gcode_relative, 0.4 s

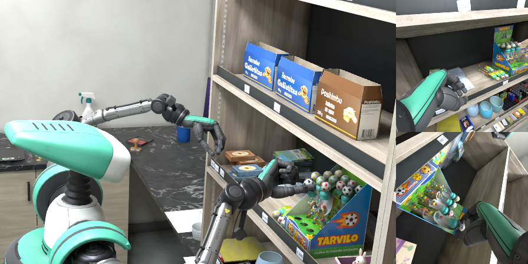R 538 -250 192, 95 -32 5, 32 94 10, 8, tips 15 31 124, 15 64 125, 7 45 63, -10 43 55, -22 42 51. L 472 196 124, 20 -56 -81, -95 10 -30, 5, tips 15 -37 125, 21 -57 125, 4 -57 125, -13 -57 122, -28 -60 109. Base. Camera -201 -1465 745, 33 89 -30, 94 -33 5

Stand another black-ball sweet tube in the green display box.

T1 G91 G1 X8.9 Y-2.4 Z2.1 A-0.2 B2.3 C1.5 S0.0
T2 G91 G1 X0.0 Y0.0 Z0.0 A0.0 B0.0 C0.0 S5.3
